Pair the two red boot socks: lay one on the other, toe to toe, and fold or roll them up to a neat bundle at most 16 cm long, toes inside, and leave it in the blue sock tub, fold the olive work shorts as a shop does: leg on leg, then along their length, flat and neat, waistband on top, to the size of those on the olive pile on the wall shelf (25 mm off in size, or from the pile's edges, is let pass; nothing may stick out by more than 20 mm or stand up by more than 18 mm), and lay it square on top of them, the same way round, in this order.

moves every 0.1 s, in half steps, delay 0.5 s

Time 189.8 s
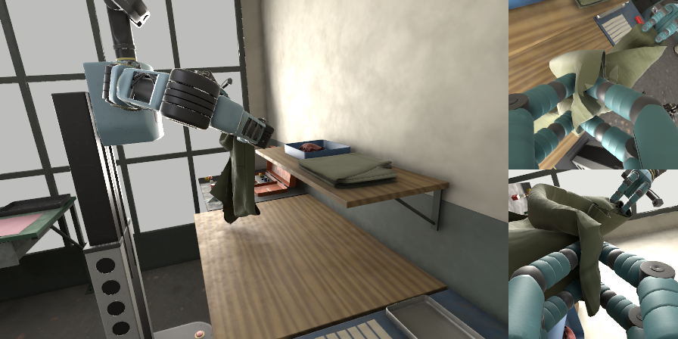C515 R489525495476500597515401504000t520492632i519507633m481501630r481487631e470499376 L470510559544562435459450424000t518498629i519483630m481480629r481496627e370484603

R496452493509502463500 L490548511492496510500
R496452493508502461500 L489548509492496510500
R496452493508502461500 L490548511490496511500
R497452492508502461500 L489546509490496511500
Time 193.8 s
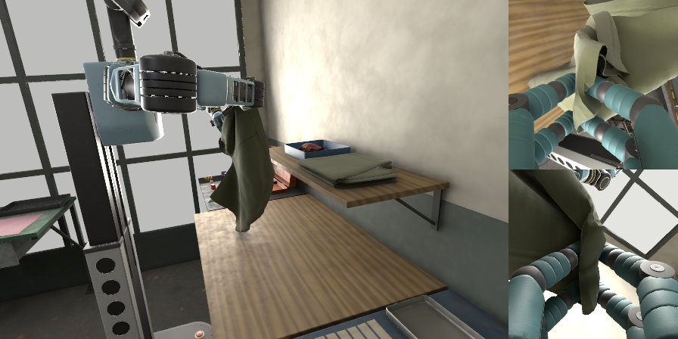C515 R489498492482500598444418489000t520492632i519507633m481501630r481487631e464493370 L466538566535558427477429433000t518497629i519483630m481480629r481496627e372486603

hold
hold
hold
hold
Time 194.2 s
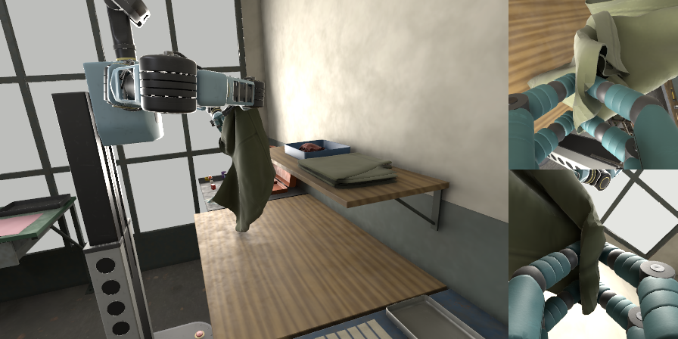C515 R489498492482500598444418489000t520492632i519507633m481501630r481487631e464493370 L466538566535558427477429433000t518497629i519483630m481480629r481496627e372486603

hold
hold
hold
hold
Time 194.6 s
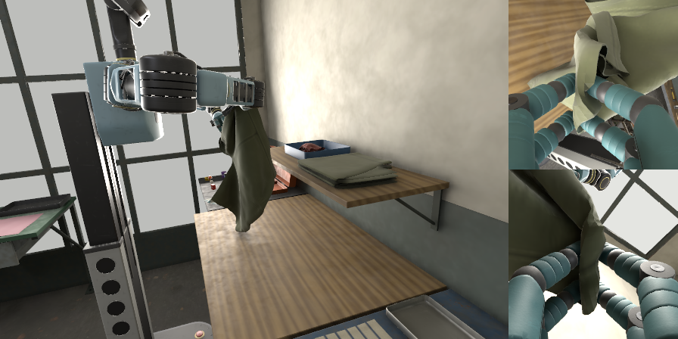C515 R489498492482500598444418489000t520492632i519507633m481501630r481487631e464493370 L466538566535558427477429433000t518497629i519483630m481480629r481496627e372486603

hold
R498490497501500494500 L501506490498500501500
R498482497502500489500 L503514479497498502500t500491494i500524489m500519493r500487491
R498474497502500484500 L505518471496498505500t500520504i500498500m500496502r500518504
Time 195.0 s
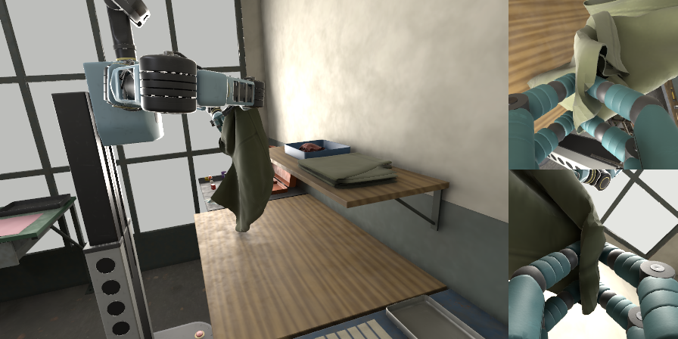C515 R489498492482500598444418489000t520492632i519507633m481501630r481487631e464493370 L466538566535558427477429433000t518497629i519483630m481480629r481496627e372486603

R496472498502500482500 L505520468496496505500t500547504i500471502m500473503r500549506
R496472498502500482500 L506520470497496507500t500552502i500462501m500466502r500557504
R495472496502500482500 L506520470497496507500t500539498i500464500m500469500r500546500
R495472496504500483500 L505520468497498507500t500519497i500481498m500483499
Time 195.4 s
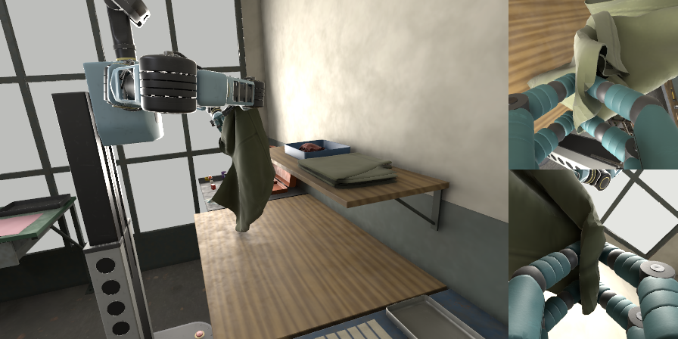C515 R489498492482500598443418489000t520492632i519507633m481501630r481487631e464493370 L466538566535558427477429433000t518497629i519483630m481480629r481496627e372486603

R496472498504500483500 L505520468496498505500m500494499r500510497
R496472498505500482500 L505520468496498505500r500503499
R496472498505500482500 L506520470496496505500
R496472498505500482500 L506520470497496507500
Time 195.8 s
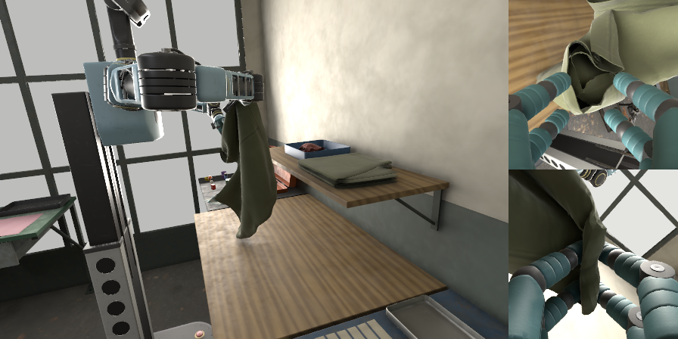C515 R489494492482500598436424488000t520492632i519508633m481501630r481487631e464492369 L467542562535557426480427434052t518534634i519466633m481463632r481529634e375488604

R496472498504500483500 L505520471
R496472498502500482500 L505520471499496506500
R496472498504500483500 L506518472498496504500
L503514479498498504500
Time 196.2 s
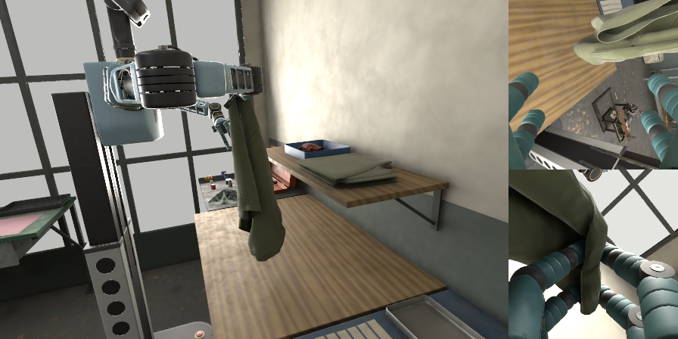C515 R489490492482500598429431487000t520492632i519508633m481501630r481487631e464491369 L469545556534557425484425436090t518553631i519447631m481447631r481553631e377490605

R497488499503500493500
R499496498501500497500
hold
hold
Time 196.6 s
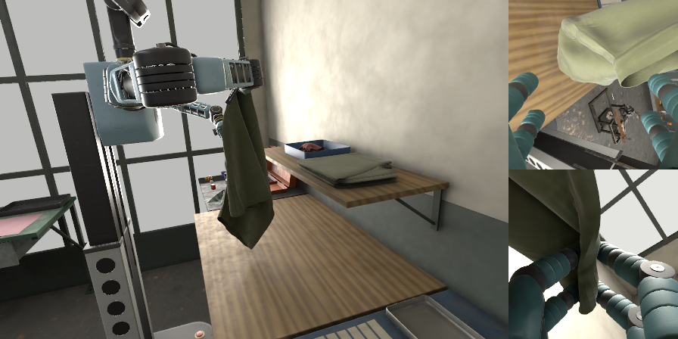C515 R489485491482500598423438486000t520492632i519508633m481501630r481487631e464490369 L470549552533557425488424437090t518553631i519447631m481447631r481553631e380492605

R496498498
hold
hold
hold
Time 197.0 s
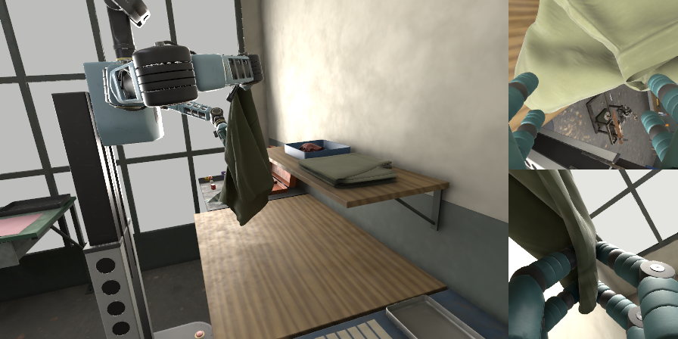C515 R489483491482500598420442485000t520492632i519508633m481501630r481487631e464489369 L471551549533557425489423437090t518553631i519447631m481447631r481553631e382493605

hold
R497494499501500494500 L496502505496492512500
R497492499502500492500 L493506512492482524500
R497488499502500489500 L492508517490476533500
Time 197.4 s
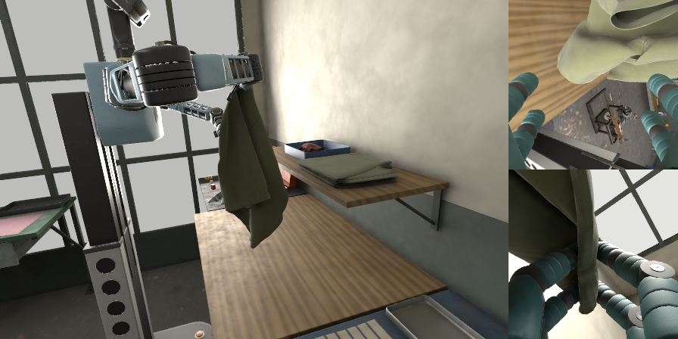C515 R489483491482500598419443485000t520492632i519508633m481501630r481487631e464489369 L471551549533557425489423437090t518553631i519447631m481447631r481553631e382493605

R496488498502500489500 L490508518490474535500
R496486498502500489500 L489508519488474536500
R496486498502500489500 L489510519488474536500
R496488498502500489500 L489510519488474536500
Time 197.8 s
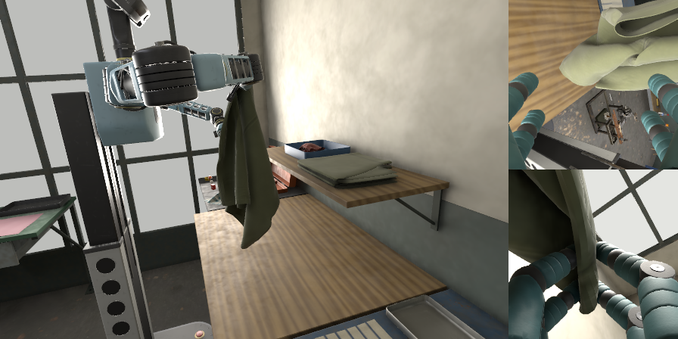C515 R489483491482500598419443485000t520492632i519508633m481501630r481487631e464489369 L471551549533557425491423437090t518553631i519447631m481447631r481553631e382493605

R496488498502500489500 L490510518488474536500
R496488498502500489500 L491510520488474536500
R496488498502500489500 L491510520488474536500
R497488499502500489500 L489510519490474535500
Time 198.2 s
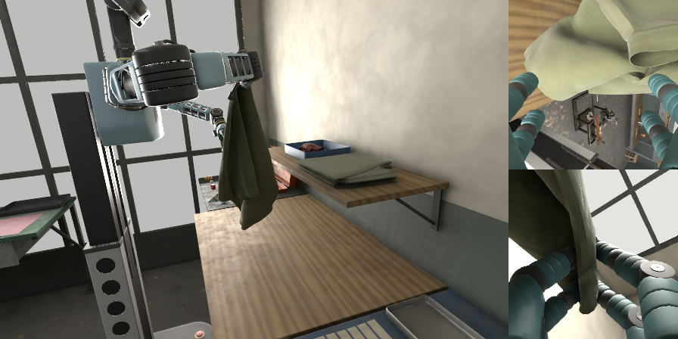C515 R489481491482500598416448485000t520492632i519508633m481501630r481487631e464489369 L470552553532558426514419443090t518553631i519447631m481447631r481553631e381493605

R497488499502500489500 L489510519490474535500
R497486499502500489500e504492502 L489508519490474535500
R496486498502500489500e503492501 L490508518488474536500
R496486498504500488500e503494501 L490508518488474536500
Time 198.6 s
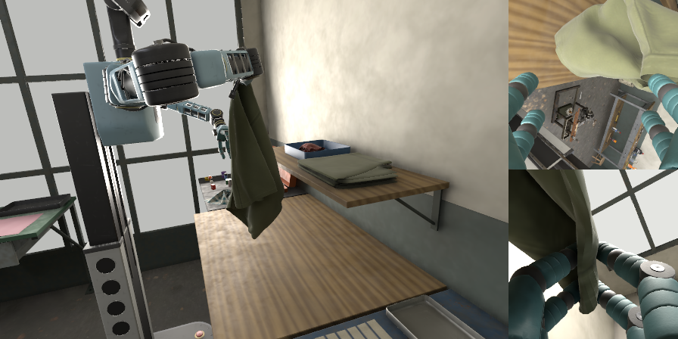C515 R489479491482500598413453484000t520492632i519508633m481501630r481487631e464489369 L468554556531559426539421453090t518553631i519447631m481447631r481553631e380493605

R496488498502500489500e501498502 L491510520488472536500
R496488498502500489500e504500502 L490510518488474536500
R496488498502500489500e506498501 L490510518488474536500
R496488498502500489500e504498502 L490510518490474535500
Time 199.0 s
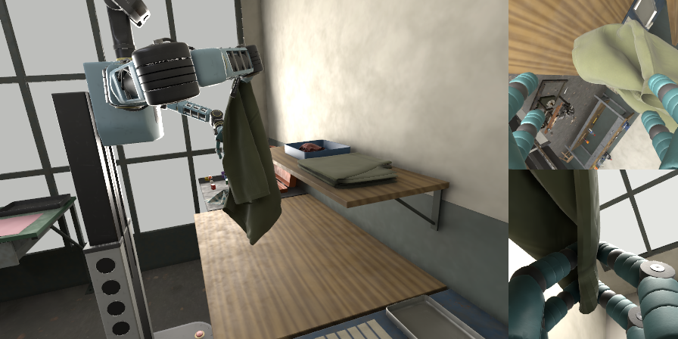C515 R489478491482500598410459484000t520492632i519508633m481501630r481487631e464488369 L467556559530561426561429466090t518553631i519447631m481447631r481553631e380492605

R496488498502500489500e504498502 L490508518490474535500
R496488498502500489500e504496502 L490508518490474535500e503502501
R496488498504500488500 L490510518488474536500
R496488498504500488500 L490510518488474536500
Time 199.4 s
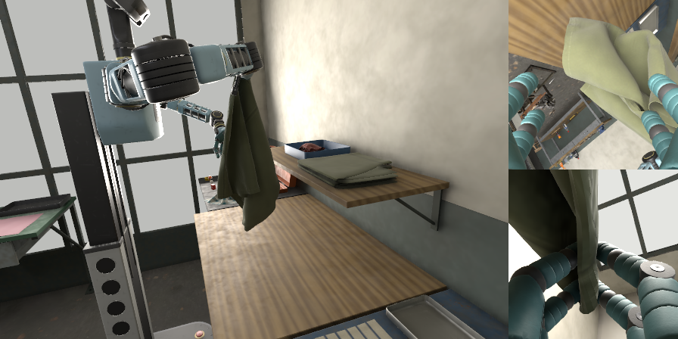C515 R488476491482500598408465483000t520492632i519508633m481501630r481487631e464487369 L465557563528561426579441481090t518553631i519447631m481447631r481553631e380492605

R497488499502500489500 L490510521488474536500
R497488499502500489500 L491508520488474536500
R496486498502500489500 L491510520488474536500
R496486498502500489500 L490510518488474536500
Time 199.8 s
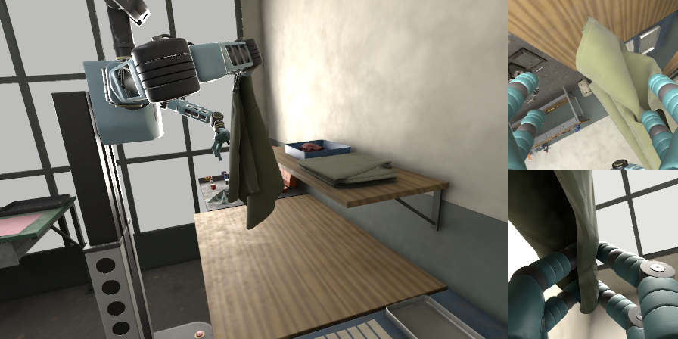C515 R488474491482500598406470483000t520492632i519508633m481501630r481487631e464487370 L464559566527562426591458498090t518553631i519447631m481447631r481553631e380492605

R496488498502500489500 L489510517488474534500
R496490498 L492506513492482524500
hold
hold
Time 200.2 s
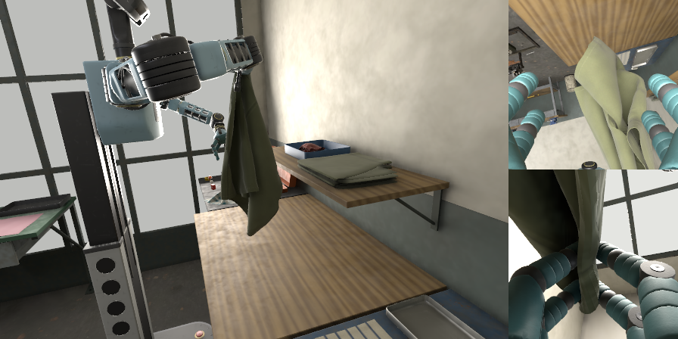C515 R488473491482500598404476483000t520492632i519508633m481501630r481487631e465487370 L463561570525562426597478514090t518553631i519447631m481447631r481553631e381493605

hold
hold
hold
L498498497
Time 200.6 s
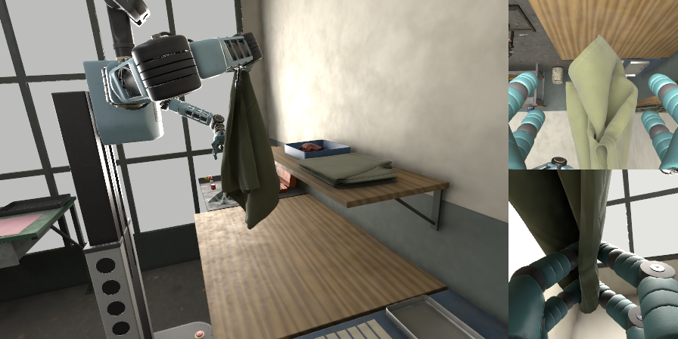C515 R488471491482500598403482482000t520492632i519508633m481501630r481487631e465486370 L462563573524562425596498529090t518553631i519447631m481447631r481553631e381493605

hold
L497498495
L498498497
hold
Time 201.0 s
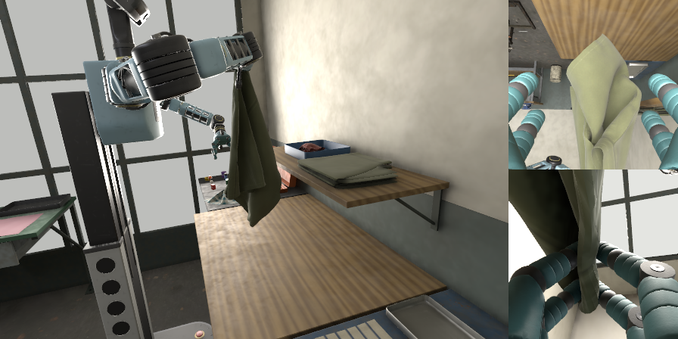C515 R488471491482500598403482482000t520492632i519508633m481501630r481487631e465486370 L462563573523561425595501530090t518553631i519447631m481447631r481553631e381493605

hold
hold
hold
hold
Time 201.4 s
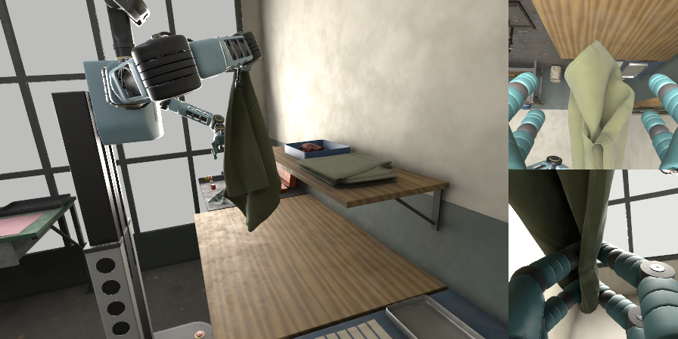C515 R488471491482500598403482482000t520492632i519508633m481501630r481487631e465486370 L462563573523562425595500530090t518553631i519447631m481447631r481553631e381493605

hold
hold
hold
hold
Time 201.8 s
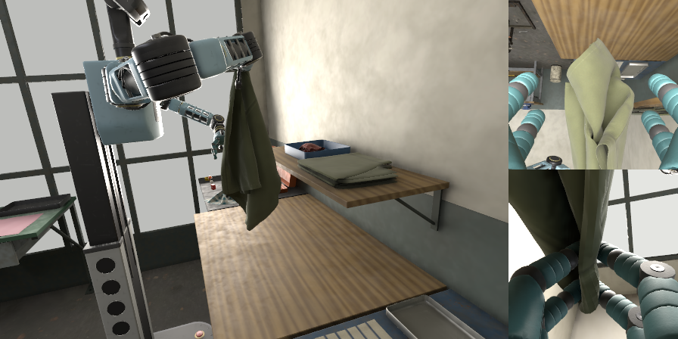C515 R488471491482500598403482482000t520492632i519508633m481501630r481487631e465486370 L462563573523562425595500530090t518553631i519447631m481447631r481553631e381493605

hold
hold
hold
hold
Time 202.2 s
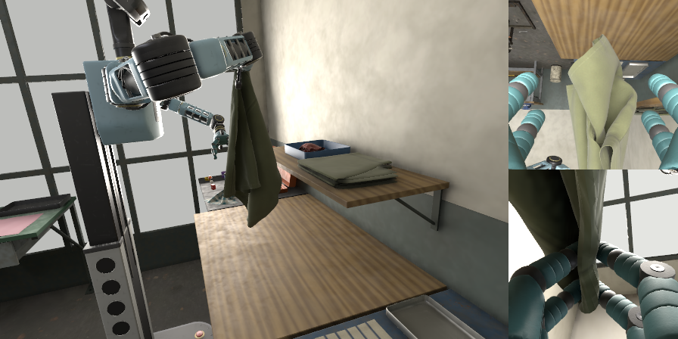C515 R488471491482500598403482482000t520492632i519508633m481501630r481487631e465486370 L462563573523562425595500530090t518553631i519447631m481447631r481553631e381493605

hold
hold
hold
hold
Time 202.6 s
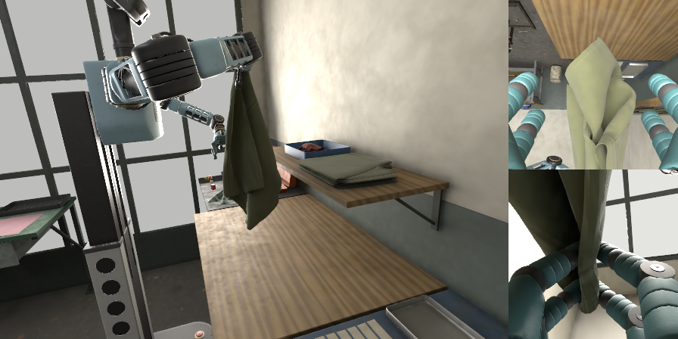C515 R488471491482500598403482482000t520492632i519508633m481501630r481487631e465486370 L462563573523562425595500530090t518553631i519447631m481447631r481553631e381493605

hold
hold
hold
hold
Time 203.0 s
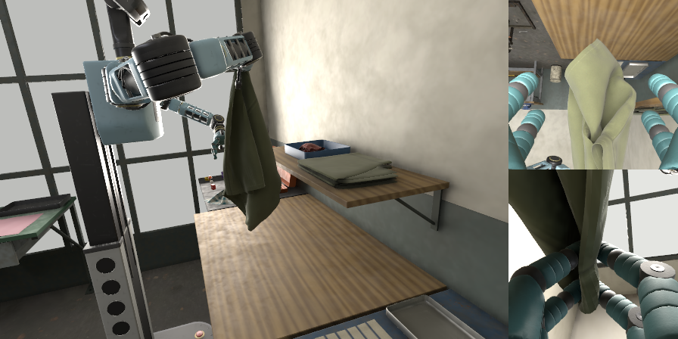C515 R488471491482500598403482482000t520492632i519508633m481501630r481487631e465486370 L462563573523562425595500530090t518553631i519447631m481447631r481553631e381493605

hold
hold
hold
hold
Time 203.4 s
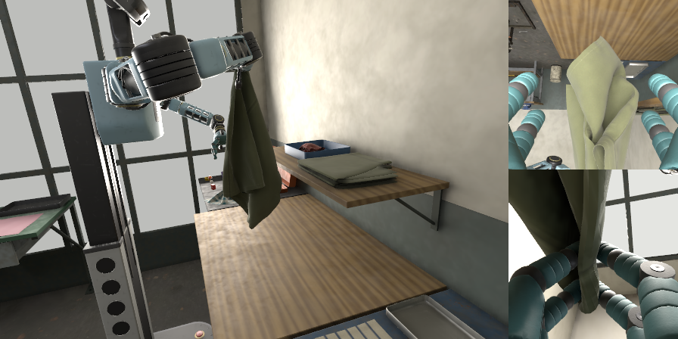C515 R488471491482500598403482482000t520492632i519508633m481501630r481487631e465486370 L462563573523562425595500530090t518553631i519447631m481447631r481553631e381493605

hold
hold
hold
hold
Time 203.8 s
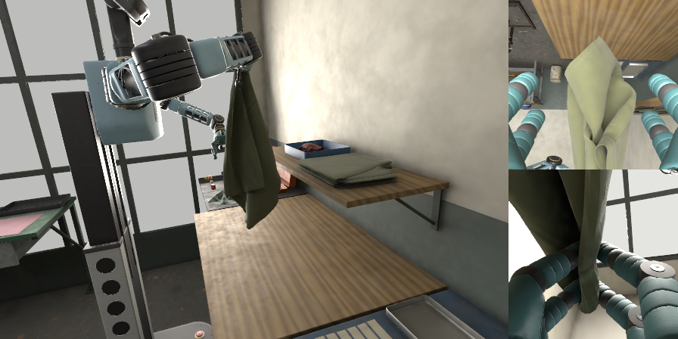C515 R488471491482500598403482482000t520492632i519508633m481501630r481487631e465486370 L462563573523562425595500530090t518553631i519447631m481447631r481553631e381493605

hold
hold
hold
hold
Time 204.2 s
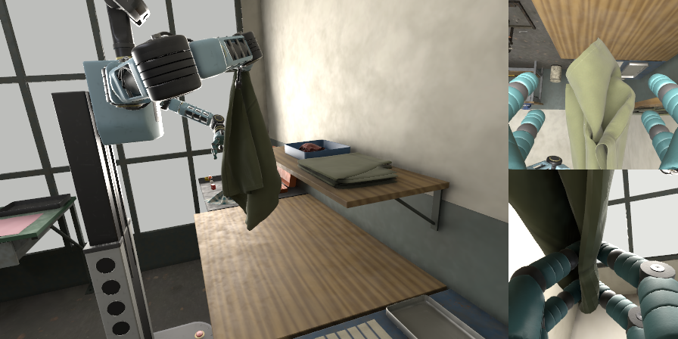C515 R488471491482500598403482482000t520492632i519508633m481501630r481487631e465486370 L462563573523562425595500530090t518553631i519447631m481447631r481553631e381493605

hold
hold
hold
hold
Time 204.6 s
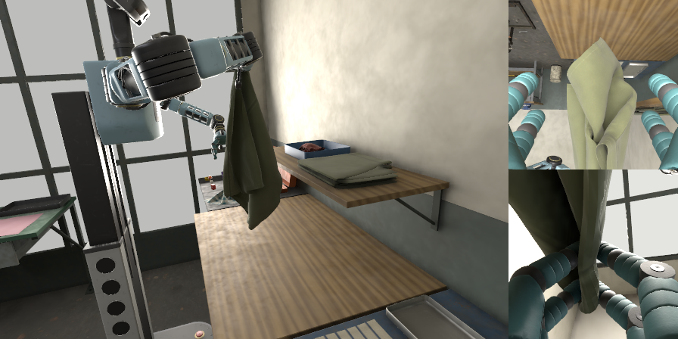C515 R488471491482500598403482482000t520492632i519508633m481501630r481487631e465486370 L462563573523562425595500530090t518553631i519447631m481447631r481553631e381493605

hold
hold
hold
hold
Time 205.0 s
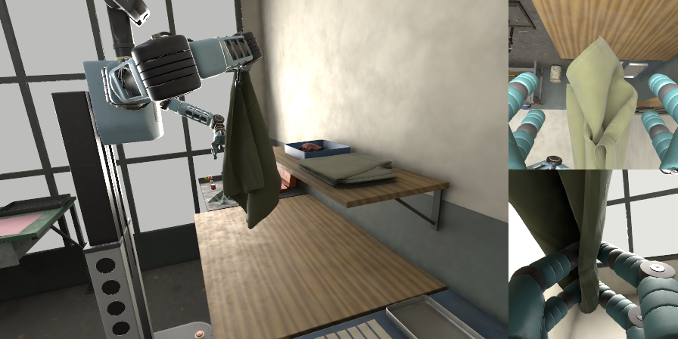C515 R488471491482500598403482482000t520492632i519508633m481501630r481487631e465486370 L462563573523562425595500530090t518553631i519447631m481447631r481553631e381493605

hold
hold
hold
hold
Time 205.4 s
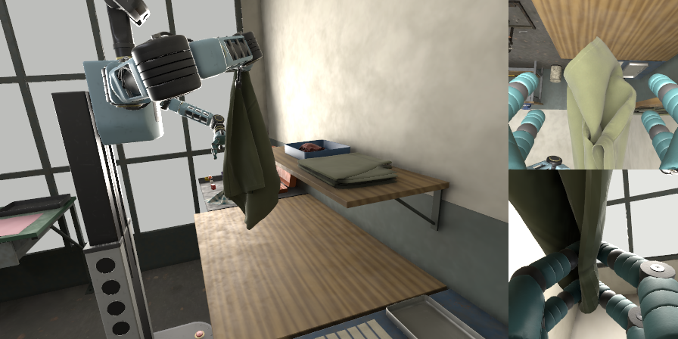C515 R488471491482500598403482482000t520492632i519508633m481501630r481487631e465486370 L462563573523562425595500530090t518553631i519447631m481447631r481553631e381493605

hold
hold
hold
hold
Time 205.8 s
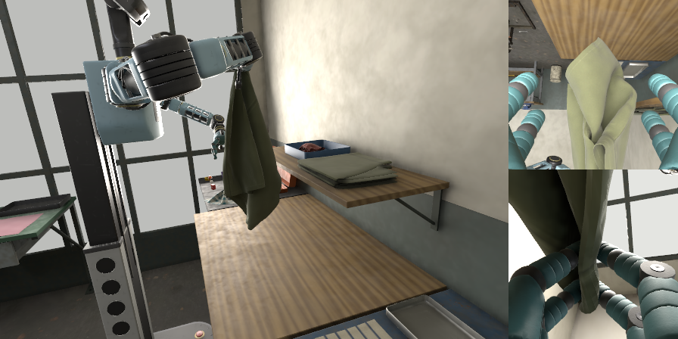C515 R488471491482500598403482482000t520492632i519508633m481501630r481487631e465486370 L462563573523562425595500530090t518553631i519447631m481447631r481553631e381493605

hold
hold
hold
hold
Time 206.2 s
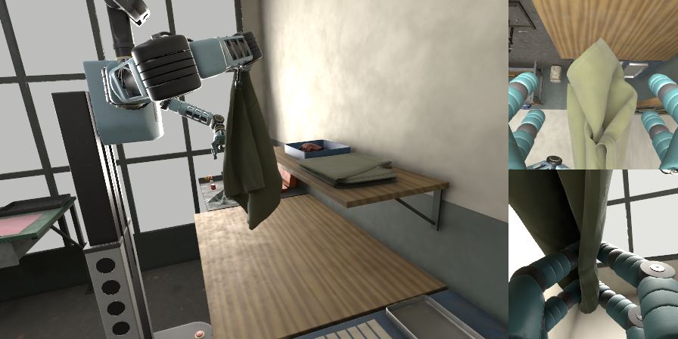C515 R488471491482500598403482482000t520492632i519508633m481501630r481487631e465486370 L462563573523562425595500530090t518553631i519447631m481447631r481553631e381493605

hold
hold
hold
hold
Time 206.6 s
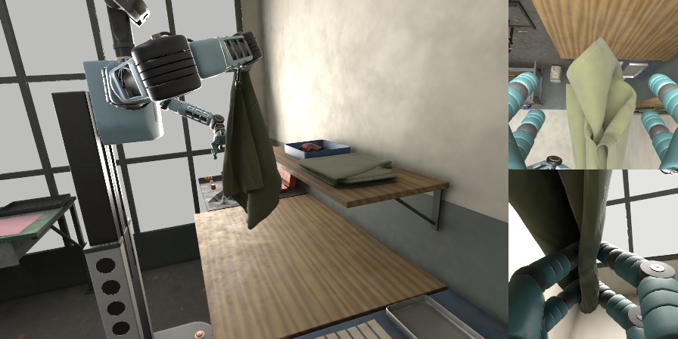C515 R488471491482500598403482482000t520492632i519508633m481501630r481487631e465486370 L462563573523562425595500530090t518553631i519447631m481447631r481553631e381493605

hold
hold
hold
hold
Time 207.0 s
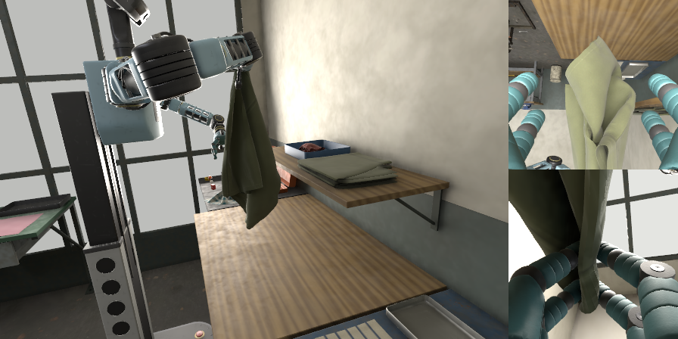C515 R488471491482500598403482482000t520492632i519508633m481501630r481487631e465486370 L462563573523562425595500530090t518553631i519447631m481447631r481553631e381493605

hold
hold
hold
hold
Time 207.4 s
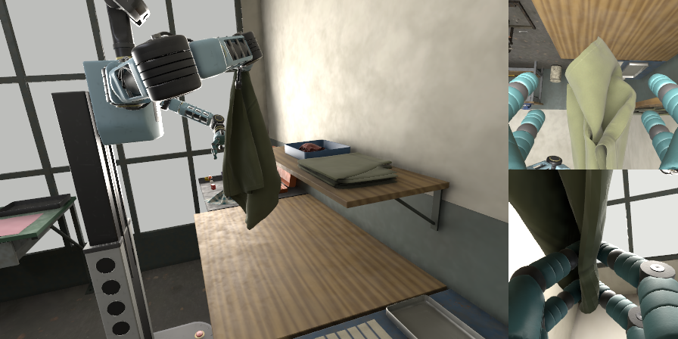C515 R488471491482500598403482482000t520492632i519508633m481501630r481487631e465486370 L462563573523562425595500530090t518553631i519447631m481447631r481553631e381493605

hold
hold
hold
hold
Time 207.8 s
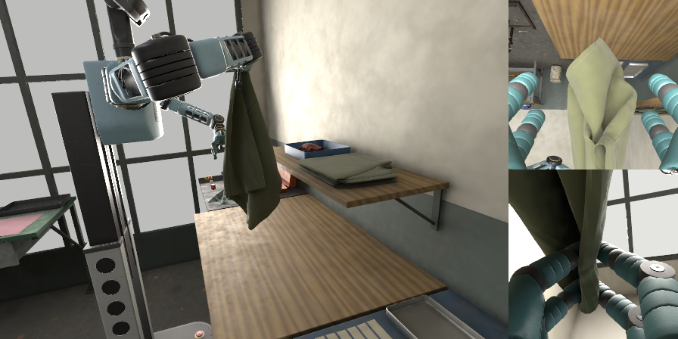C515 R488471491482500598403482482000t520492632i519508633m481501630r481487631e465486370 L462563573523562425595500530090t518553631i519447631m481447631r481553631e381493605

hold
hold
hold
hold
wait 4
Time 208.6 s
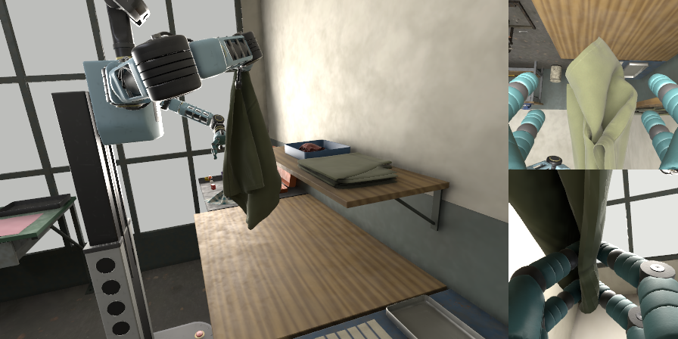C515 R488471491482500598403482482000t520492632i519508633m481501630r481487631e465486370 L462563573523562425595500530090t518553631i519447631m481447631r481553631e381493605

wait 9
B494500500
B480500500
R493498497 B464500501
B452500501
B447500501
R487496494501500497500 B451500501
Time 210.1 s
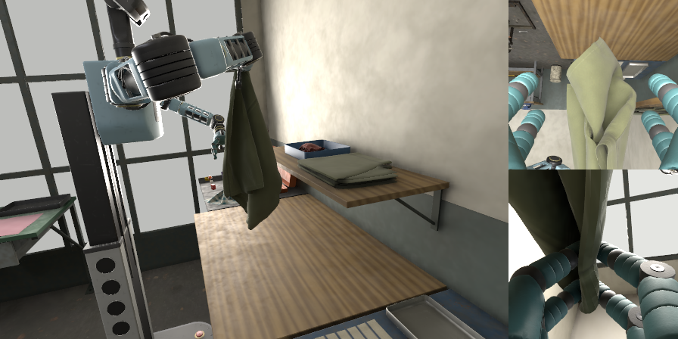C515 R488471491482500598403482482000t520492632i519508633m481501630r481487631e465486370 L462563573523562425595500530090t518553631i519447631m481447631r481553631e381493605

R504500500 B463500501
B480500500
hold
hold
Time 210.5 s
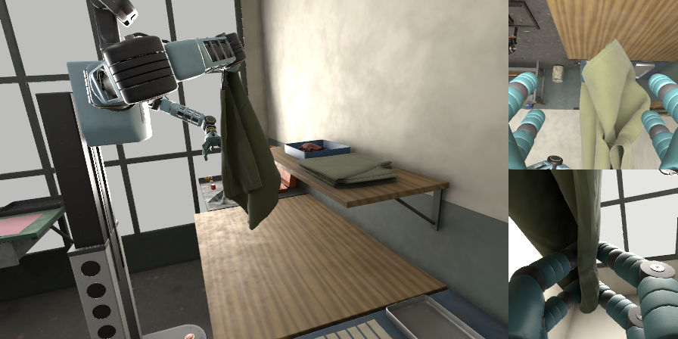C515 R474471488482500598403482482000t520492632i519508633m481501630r481487631e453486366 L447563569523562425595501530090t518553631i519447631m481447631r481553631e368493602

hold
hold
hold
hold
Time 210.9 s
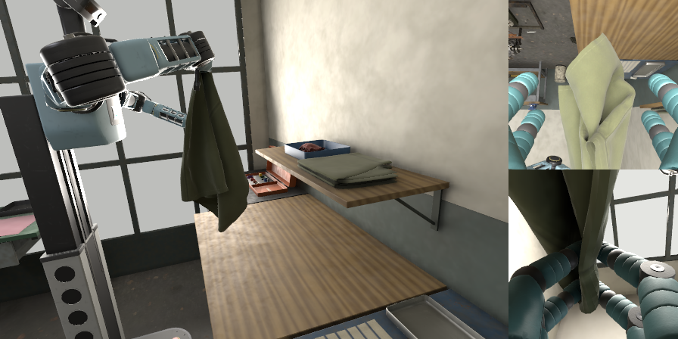C515 R458470483482500598403484482000t520492632i519508633m481501630r481487631e438486363 L432562565524561425595500530090t518553631i519447631m481447631r481553631e354494597

hold
hold
L504500500
hold
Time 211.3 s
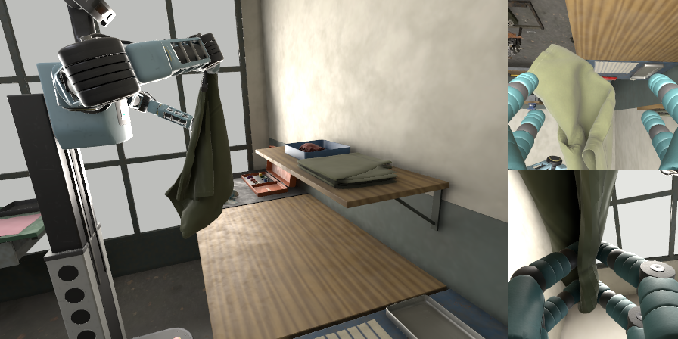C515 R462471485482500598403483482000t520492632i519508633m481501630r481487631e439486363 L435563566523562425595501530090t518553631i519447631m481447631r481553631e354493598

hold
hold
hold
hold
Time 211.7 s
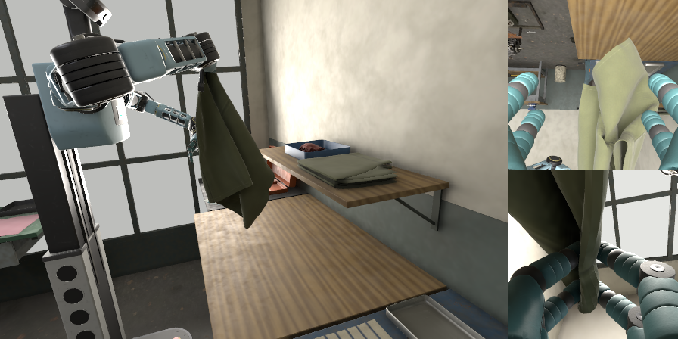C515 R461471484482500598403483482000t520492632i519508633m481501630r481487631e438486363 L434563565523561425595500530090t518553631i519447631m481447631r481553631e354493597

hold
hold
hold
hold
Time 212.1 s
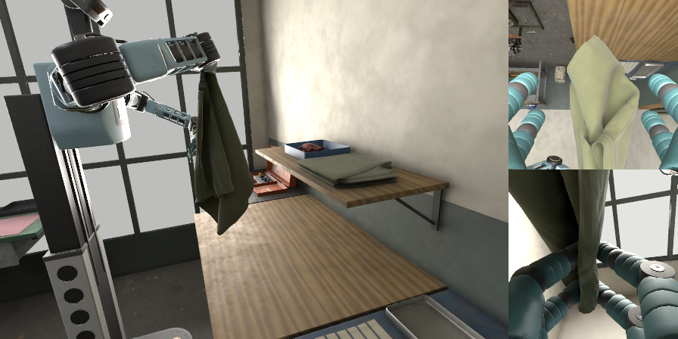C515 R461470484482500598403483482000t520492632i519508633m481501630r481487631e438486363 L434562565523562425595500530090t518553631i519447631m481447631r481553631e354493597

hold
hold
hold
hold
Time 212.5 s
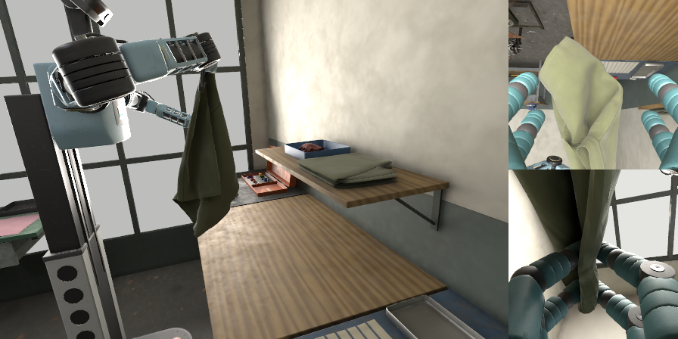C515 R461471484482500598403483482000t520492632i519508633m481501630r481487631e438486363 L434563565523561425595501530090t518553631i519447631m481447631r481553631e354493597

hold
hold
hold
hold
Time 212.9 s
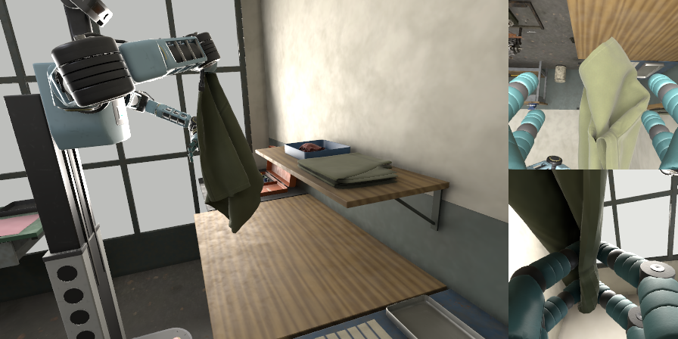C515 R461471484482500598403483482000t520492632i519508633m481501630r481487631e438486363 L434562565523562425595500530090t518553631i519447631m481447631r481553631e354493597

hold
hold
hold
hold
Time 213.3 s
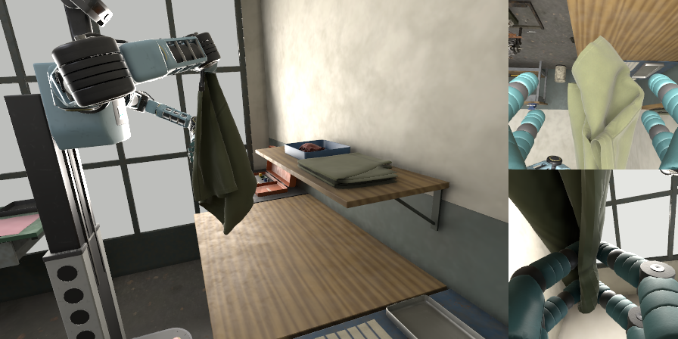C515 R461471484482500598403483482000t520492632i519508633m481501630r481487631e438486363 L434563565523561425595500530090t518553631i519447631m481447631r481553631e354493597

hold
hold
hold
hold
